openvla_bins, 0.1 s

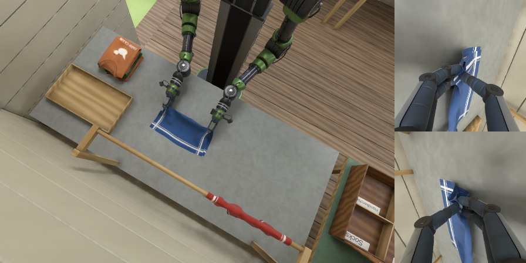R -177 -142 1160, -36 73 58, 34 -48 81, 0, tips 0 -8 142, 12 4 145, -12 4 145. L 71 -5 1138, -35 73 59, -34 48 -81, 0, tips 0 5 143, 12 -6 146, -12 -6 145. Base. Camera 1157, 5 -24 -97

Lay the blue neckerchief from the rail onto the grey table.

131 124 133 125 127 127 0 128 128 128 128 128 128 128 128 128 131 124 133 126 127 128 0 128 128 128 128 128 128 128 128 128 128 128 128
